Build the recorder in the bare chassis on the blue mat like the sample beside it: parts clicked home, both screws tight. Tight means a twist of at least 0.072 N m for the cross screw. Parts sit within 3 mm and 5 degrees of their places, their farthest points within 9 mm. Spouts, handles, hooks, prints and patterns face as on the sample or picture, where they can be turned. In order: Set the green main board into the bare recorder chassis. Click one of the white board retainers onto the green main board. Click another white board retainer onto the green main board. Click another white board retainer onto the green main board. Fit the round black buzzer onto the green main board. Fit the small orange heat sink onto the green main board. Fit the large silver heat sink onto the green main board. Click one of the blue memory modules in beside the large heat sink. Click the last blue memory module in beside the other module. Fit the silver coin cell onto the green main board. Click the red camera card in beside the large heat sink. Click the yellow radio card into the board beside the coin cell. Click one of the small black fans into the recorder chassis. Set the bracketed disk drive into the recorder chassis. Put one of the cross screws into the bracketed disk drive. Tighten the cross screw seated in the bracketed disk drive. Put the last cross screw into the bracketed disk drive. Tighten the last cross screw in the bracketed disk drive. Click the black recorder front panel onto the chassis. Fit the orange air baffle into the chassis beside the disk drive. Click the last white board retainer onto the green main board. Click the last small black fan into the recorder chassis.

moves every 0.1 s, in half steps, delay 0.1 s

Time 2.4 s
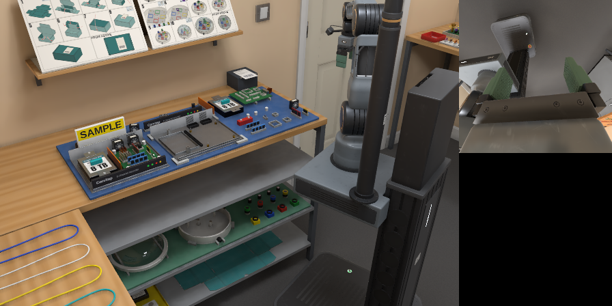C531 R607663686500600499562501578094e600597603

hold
B505500501
B517500504
B533500508
B546501511
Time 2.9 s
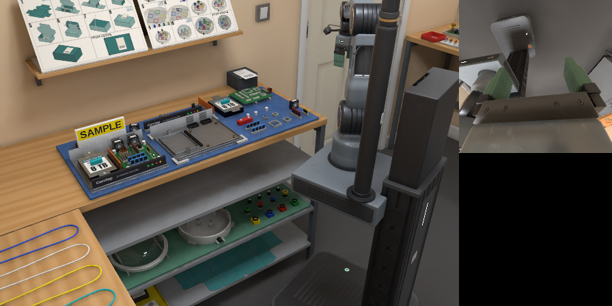C531 R601663690500600499561501579094e595597608

B552501513
B550501512
B542500509
B529500506
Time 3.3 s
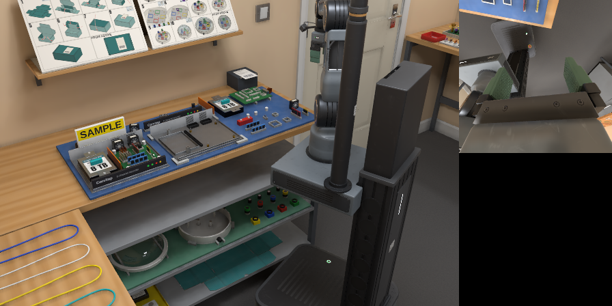C531 R579663703500600499559501581094e577597620

B514500502
B505500493
B505500477
B510500458
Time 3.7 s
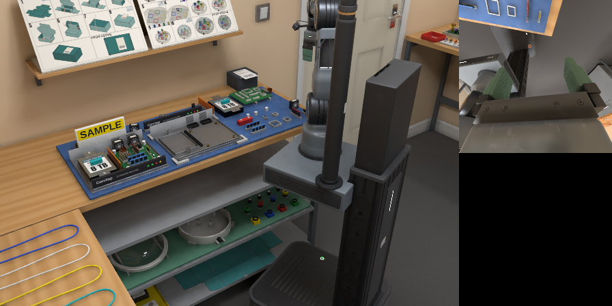C531 R578663706500600499560501580094e574597623

R499502503 B515499443
B518499435
B518499434
B518499437
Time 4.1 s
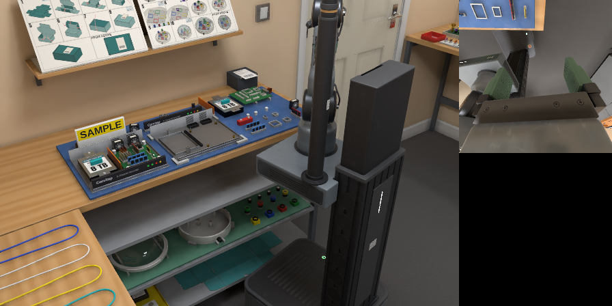C531 R592663710500600499574501567094e572597630

B516499444
B512499458
B507500475
hold
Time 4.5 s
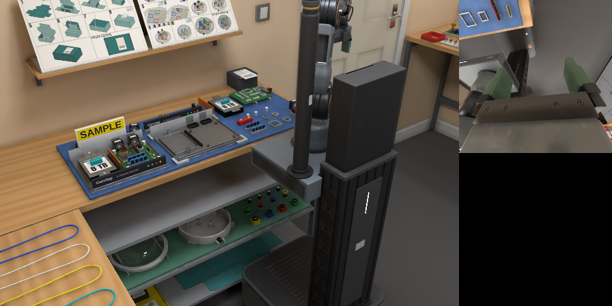C531 R602663712500600499582501557094e572597635

R497498499
hold
R500500500
hold
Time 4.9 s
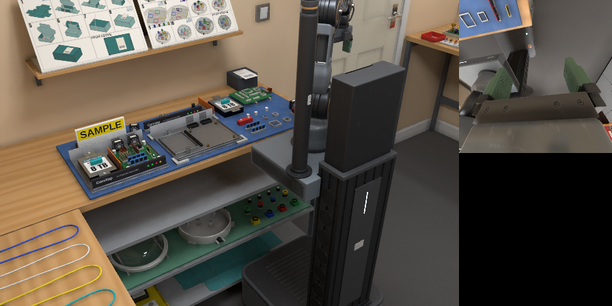C531 R602663712500600499582501557094e571597635

hold
R486510508500492500460
R469522522500482500460
R448538534500472500460
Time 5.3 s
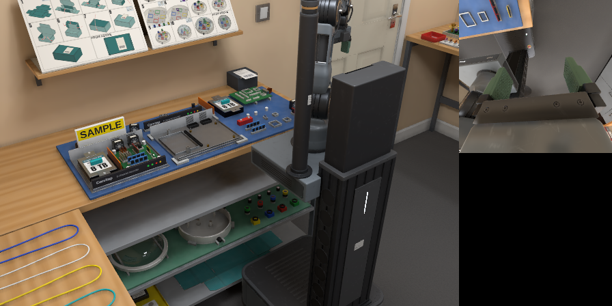C531 R598665714500600499578501562089e572597636

R433550543500464500460
R424556549500458500460
R424558551501456502460
R422558552501456502462
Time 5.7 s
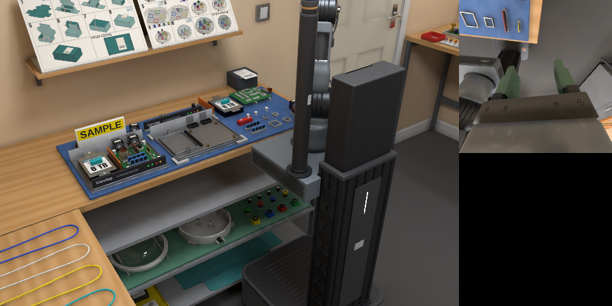C531 R583677724500600499556501583053e571599645

R422556552501458502500
R421558551500458500500
R421558551502456499500
R421558551503456501500
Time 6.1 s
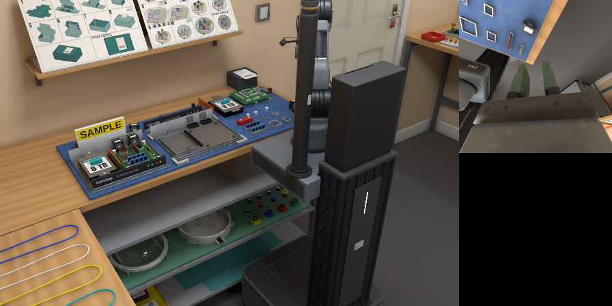C531 R565690735501600499527501596024e567603659

R424556551501458502500
R424556551501456502500
R422558552501456502500
R422558552501456502500
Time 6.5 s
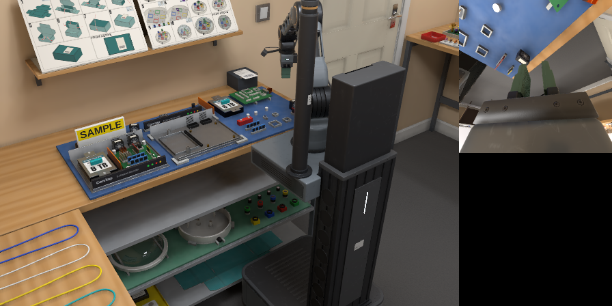C531 R548702745500600499494501600024e560612672

R422556552501458502500
R422556552501458502500
R424556551503456501500
R429552548503460501500
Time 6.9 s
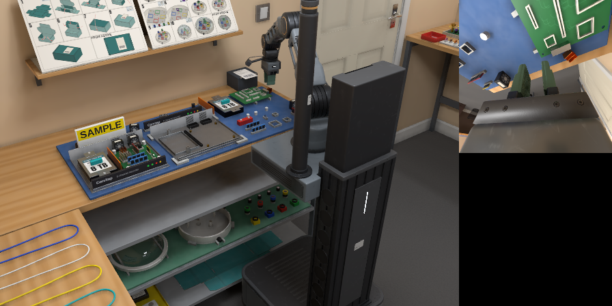C531 R531715756500600499462501593024e552625684

R436546541500466500500
R455534530500474500500
R472520519503484501500
R487508510503492501500
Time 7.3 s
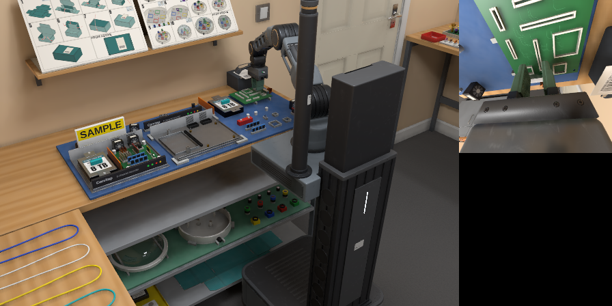C531 R521723763500600499445501583024e546636691

hold
hold
hold
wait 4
R492504495498500501497
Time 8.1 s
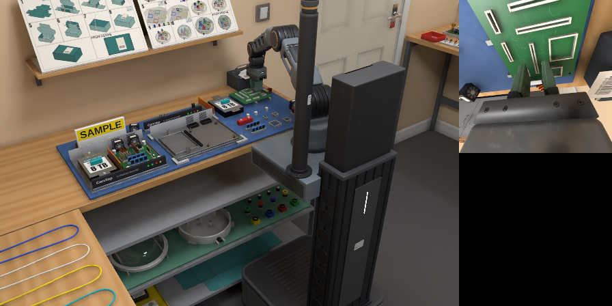C531 R521723763500600499444501583024e546637691

R484510489
R481518488
R485524491
R491524494
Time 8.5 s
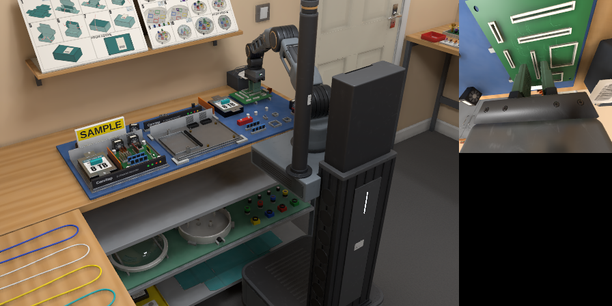C531 R518726761500600499444501583021e544638691

R496518498
R500508500500502500500
hold
hold
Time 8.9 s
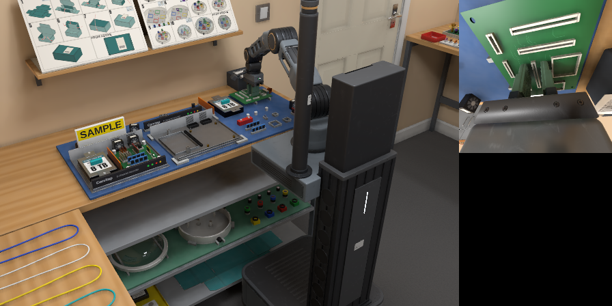C531 R517729761500600499444501583021e543639691

R500500500500500500479
hold
hold
hold
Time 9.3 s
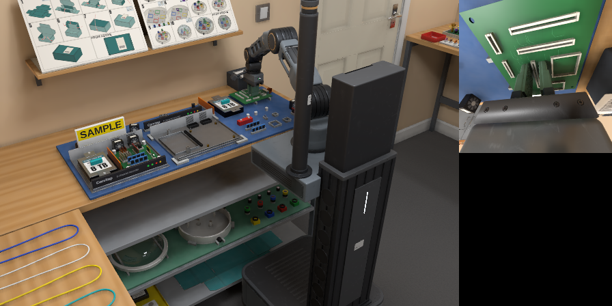C531 R517729761500600499444501583007e543639691

hold
hold
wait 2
R498484497
R494468487500496500500
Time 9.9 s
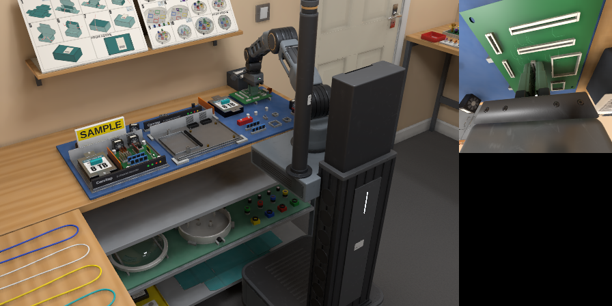C531 R517729761500600499444501583006e543638691

R483456464500482500500
R471456441500468500500
R461464425500460500500
R458476420500458500500
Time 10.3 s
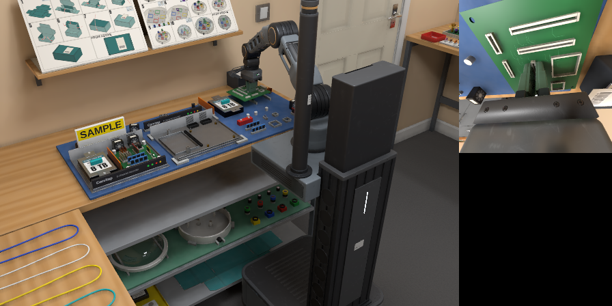C531 R512720751500600499431501573006e542627682

R456486417500458500500
R454492413500456500500
R452494410498456501500
R454494409498456501500
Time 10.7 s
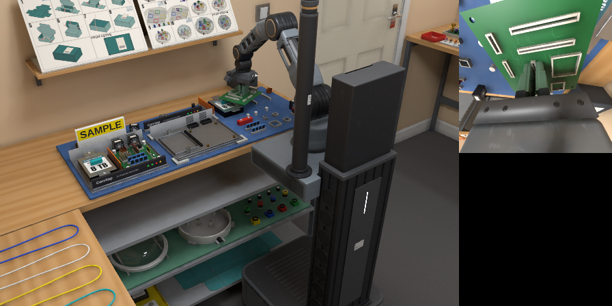C531 R503717733500600500411500546006e539618672

R456496412500456500500
R457498414500454500500
R455500415498454501500
R453500412498454501500
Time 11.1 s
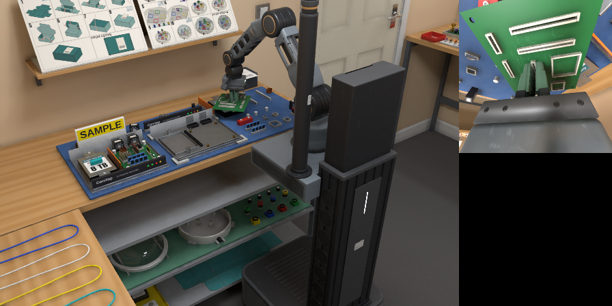C531 R493717713500600499401500513006e536613662

R452498410498454501500
R455498411498454501500
R459500417500456500500
R459500422500456500500
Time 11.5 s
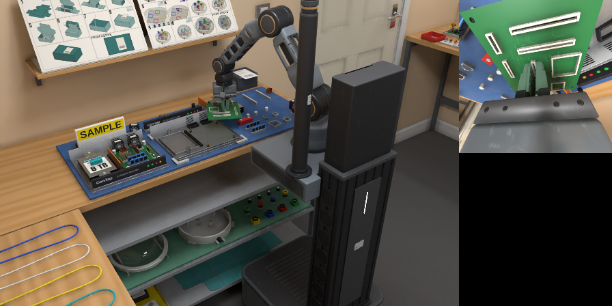C531 R483717693500600499402500478006e533610653

R457502418498458501500
R457506418498462501500
R468516435498470501500
R478526457500480500500
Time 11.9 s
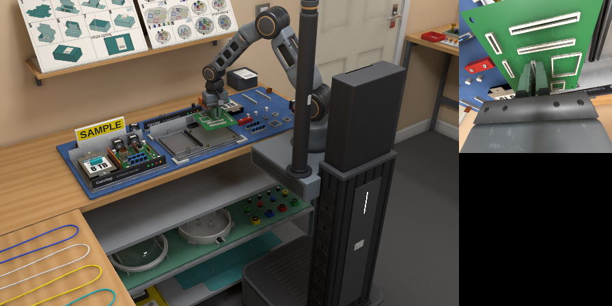C531 R474718676500600499414500450006e528610647

R489530478500490500500
R496526493
R500516500
hold
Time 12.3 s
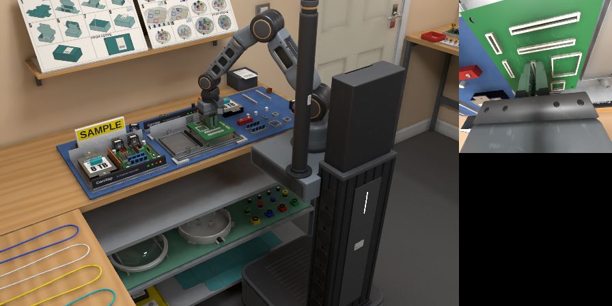C531 R472724672501600499417500444006e525612647

hold
hold
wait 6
R501504502
R500508504502500499500
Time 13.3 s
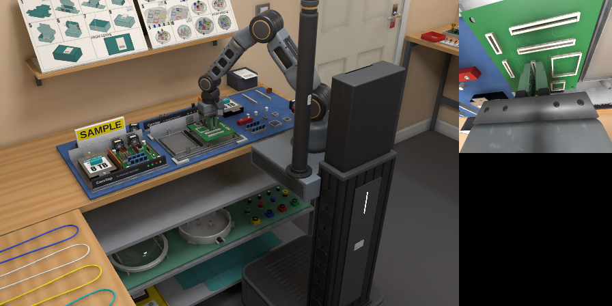C531 R472724672500600499417500444006e525613647

R500508504
R500506500
R502506499
R500508500
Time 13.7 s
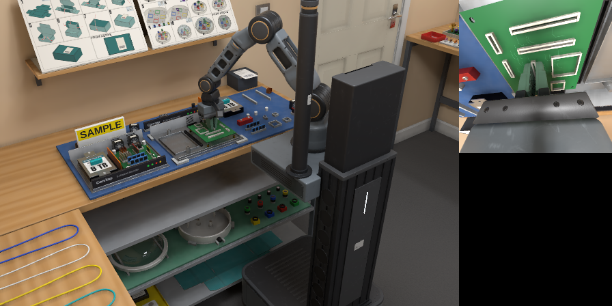C531 R472726672501600500417501444006e524613647

R500504500
hold
hold
hold
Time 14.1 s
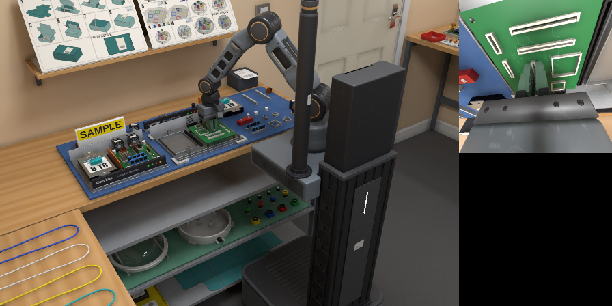C531 R472727672501600500417501444006e524614647

R500502500
R500506500
R500508500
R500506500
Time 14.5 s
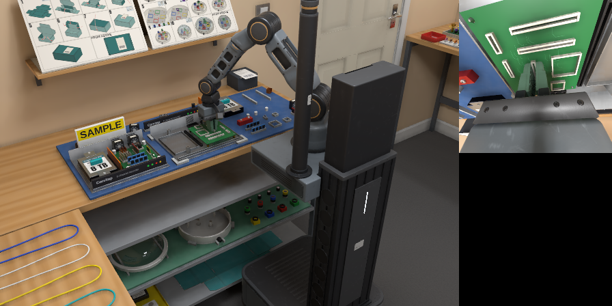C531 R472728672501600500417501444006e523614648

R500506500
R500506500
hold
R500502500500500500500
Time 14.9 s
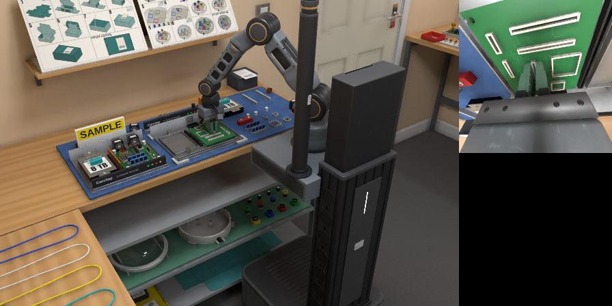C531 R472729672501600499417501444006e522615648

hold
hold
R500500500
hold
hold
hold
R500500500500500500515
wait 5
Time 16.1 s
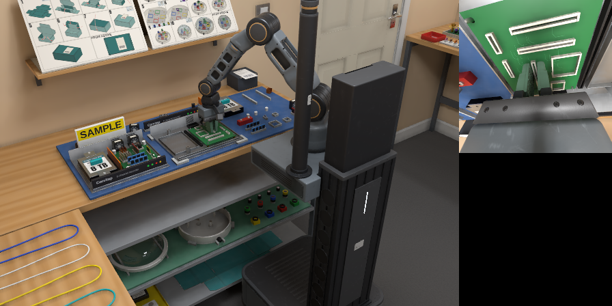C531 R472729672501600499417501444020e522615648

hold
hold
R504486502
R511472510500502500507
R529474529500510500500
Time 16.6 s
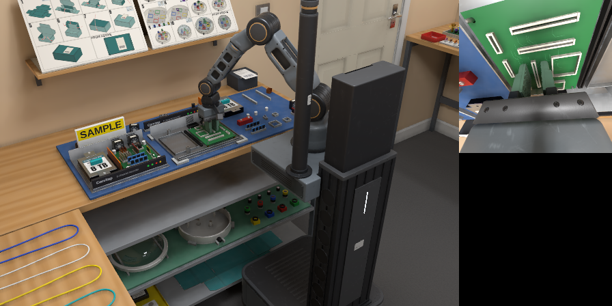C531 R473727673501600499417501444021e524613648

R546484549500520500500
R560490564500526500500
R568492569500528500500
R572496571500528500500
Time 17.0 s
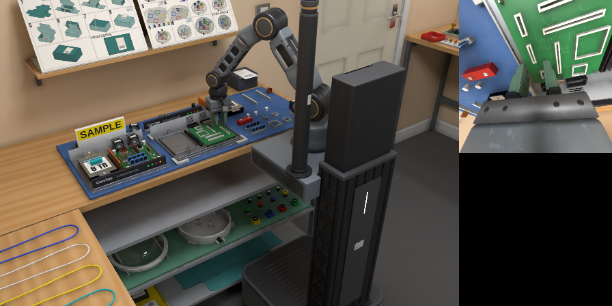C531 R483723684501600499409500458028e532610652

R572496571500528500500
R570496572502528499500
R569496570502526499500
R563496565502524499500
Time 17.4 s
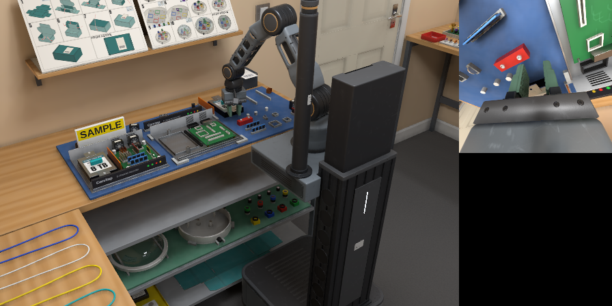C531 R499722700500600499402500478028e539610659

R555496555500522500500
R540496539500516500500
R525498525502508499500
R510500513
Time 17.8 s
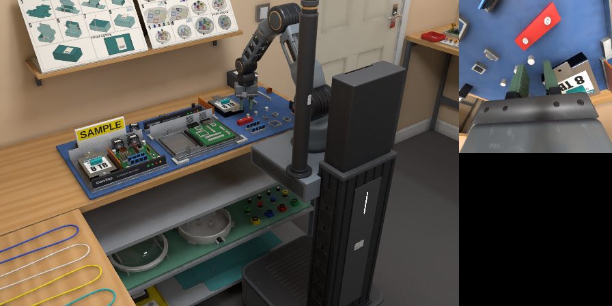C531 R509721710500600499400500492028e543610662

R502500503
hold
hold
hold
hold
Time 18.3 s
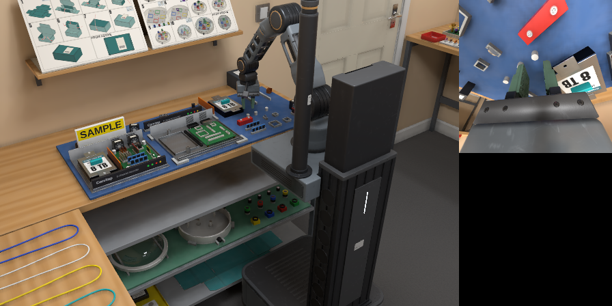C531 R510721711500600500400500492028e543610663

hold
R500510496500502500500
R500522493
R500532493
R499532494
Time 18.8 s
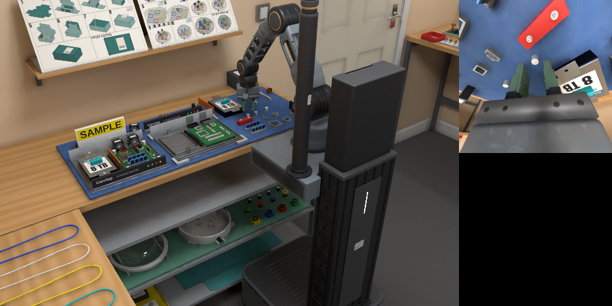C531 R510726710500600500400500493028e542611664

R500526496
R499518498
R500510500
hold
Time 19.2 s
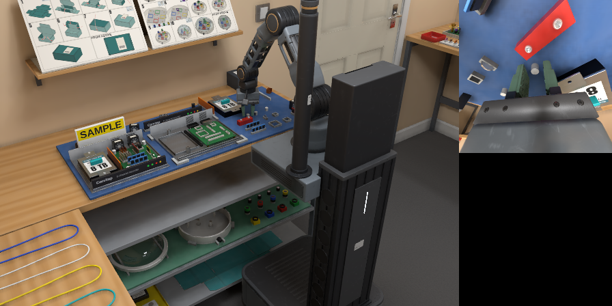C531 R510730709500600499400500493028e540613666

hold
R500500500500500500478
hold
hold
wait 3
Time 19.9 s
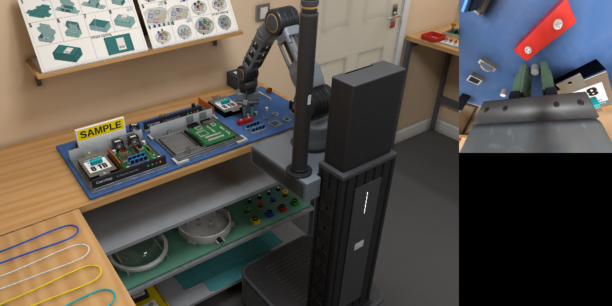C531 R510730709500600499400500493013e540613666

hold
hold
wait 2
R499482498
R492466495500498500500
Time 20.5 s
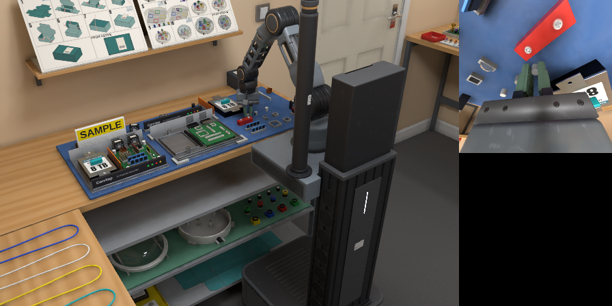C531 R510729709500600500400500493012e541613665

R470462481500492500500
R443466469500486500500
R423476458499480498500
R414486454498478501500
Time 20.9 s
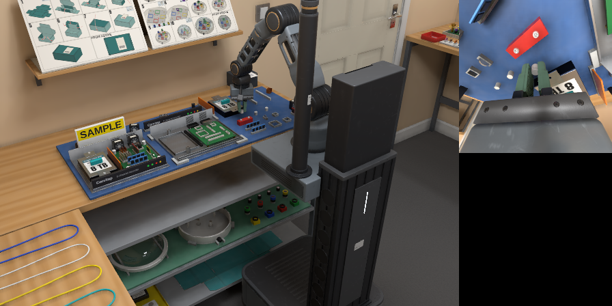C531 R499721703501600500401501483012e538610659

R411492451498478501500
R410490449500478500500
R410490449501478502500
R410492449499478503500
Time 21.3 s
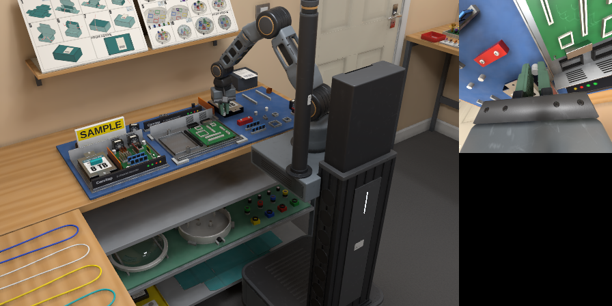C531 R479719692501600500406501467012e530612654

R410490452498478501500
R411490451500478500500
R411492451500478500500
R418494454500480500500
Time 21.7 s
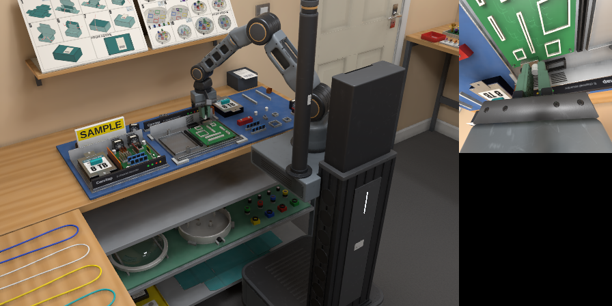C531 R460717681501600500413501452012e520617650

R436506464499484503500
R458520477499490503500
R479528489
R491526496500498500500
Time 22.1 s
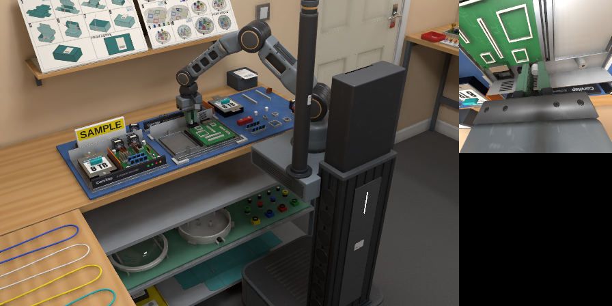C531 R449721675500600500417500444012e514622648

R498516501
hold
hold
hold
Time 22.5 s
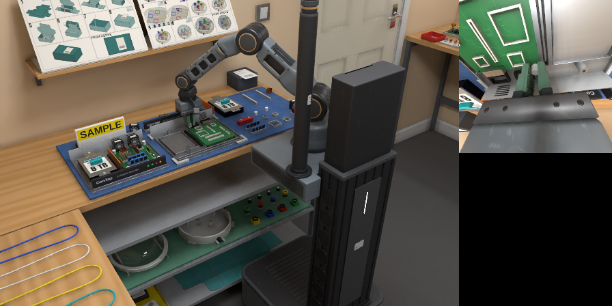C531 R449723676500600500417500444012e513624649

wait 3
R500502500
R500506500
R500508500
R500506500
R502506499
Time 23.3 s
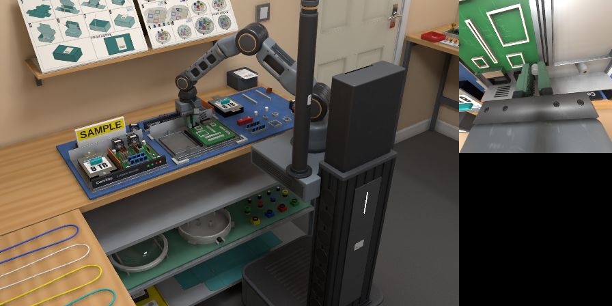C531 R449724676500600500417500444012e513624649

R500508500
R500506500
hold
hold
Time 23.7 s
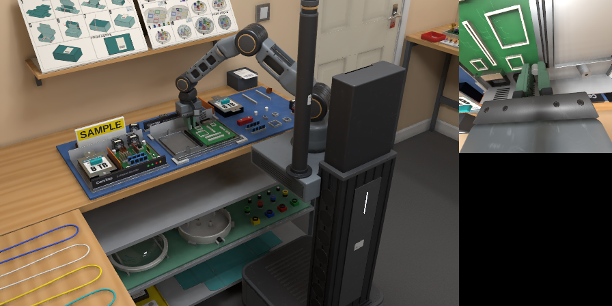C531 R449725675500600500417500444012e512625649

R500506500
R500512500
R500514500
R500516500
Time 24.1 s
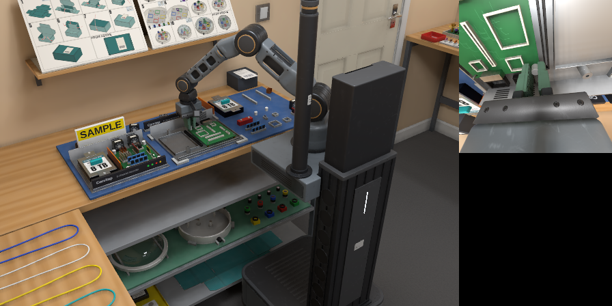C531 R449726675500600500417500444012e512625649

R500522500
R500526500
hold
R498526501
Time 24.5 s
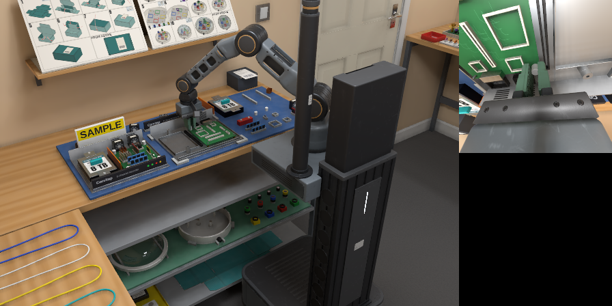C531 R449726675500600500417500444012e512625649

hold
hold
R500516500
R500506500
R500500500
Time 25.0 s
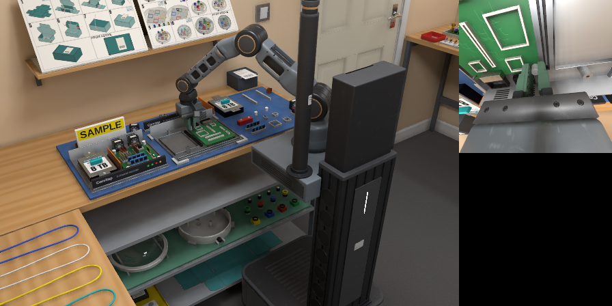C531 R449726675500600500417500444012e512625649

R500496500
hold
hold
R500500500
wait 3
R500500500500500500516
hold
hold
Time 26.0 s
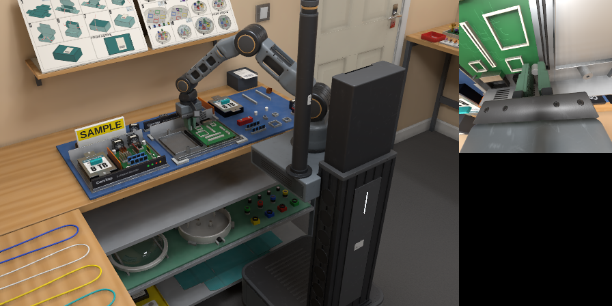C531 R449726675500600500417500444012e512625649

hold
hold
hold
hold
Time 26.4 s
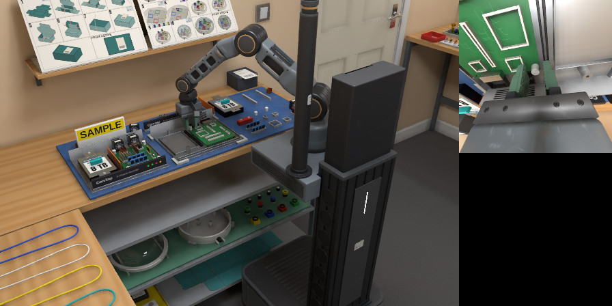C531 R449726675500600500417500444028e512625649

hold
R508486505500502500500
R519474512500506500500
R544478527500518500500
R569492540499530498500
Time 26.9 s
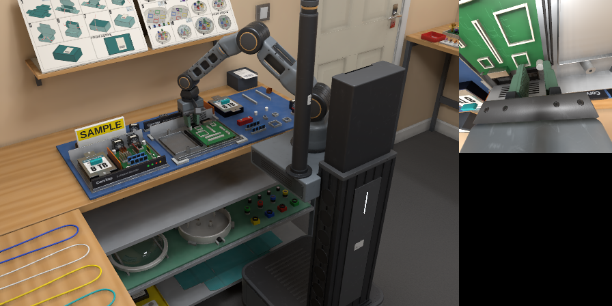C531 R454723678500600500414500450028e516621650

R583498548499536498500
R587498550500538500500
R590498551500538500500
R591500552500538500500
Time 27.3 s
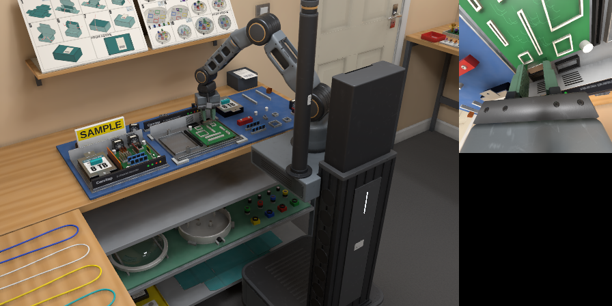C531 R473722689500600499403500476028e525615654

R591500552500538500500
R590498551500538500500
R588498552501538497500
R588498552501538497500
